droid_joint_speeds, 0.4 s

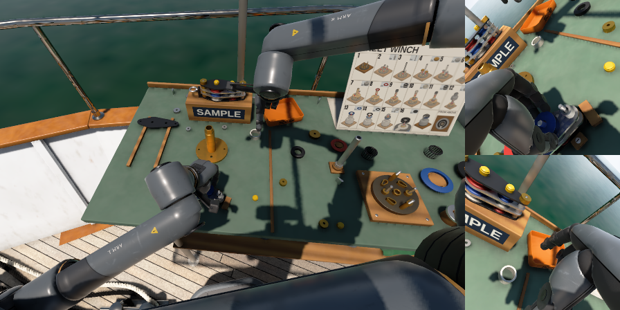R joints 104 66 -110 103 -113 61 -87, 581 -187 164, 0 0 -100, 91 -42 0, 71, tips 17 -13 122, 29 105 124, 6 44 75, -13 40 67. L joints 15 35 -57 131 7 -78 41, 409 9 61, 0 3 -100, -86 51 2, 29, tips 17 -22 124, 25 -67 125, 6 -69 125, -13 -42 57. Torso joints 713. Base. Head -10 54. Camera 122 -12 608, 58 -10 -81, -17 -99 0

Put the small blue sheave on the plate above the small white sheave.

[0.00, 0.00, 0.00, 0.00, 0.00, 0.00, 0.00, 0.26, 0.000, 0.000, 0.000, 0.000, 0.000, 0.000, 0.000, 0.000, 0.000, 0.000, 0.000, 0.000, -0.01, 0.00, -0.01, -0.02, -0.01, 0.02, 0.00, 0.85, -0.002, 0.033, 0.007, 0.002, -0.014, 0.002, 0.000, -0.017, 0.005, 0.000, -0.002, 0.000, 0.000, 0.000, 0.000, 0.000, 0.00, 0.00]
